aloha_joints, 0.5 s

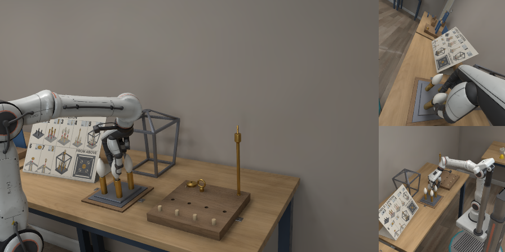R joints 0 -2 107 14 84 -112, 503 130 113, -1 -1 -100, 24 97 -1, 15, tips 22 40 176, 22 90 178, 10 64 89, -14 60 80, -31 59 72. Torso joints 377. Base. Camera -231 -965 680, 69 65 -31, 67 -74 -6
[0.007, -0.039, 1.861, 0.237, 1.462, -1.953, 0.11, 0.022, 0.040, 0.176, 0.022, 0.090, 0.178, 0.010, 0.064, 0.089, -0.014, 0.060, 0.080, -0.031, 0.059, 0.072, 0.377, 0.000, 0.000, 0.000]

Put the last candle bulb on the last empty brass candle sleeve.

[0.007, -0.040, 1.864, 0.238, 1.459, -1.953, 0.16, 0.018, 0.035, 0.176, 0.025, 0.095, 0.178, 0.010, 0.063, 0.093, -0.014, 0.059, 0.084, -0.030, 0.058, 0.076, 0.377, 0.000, 0.000, 0.000]
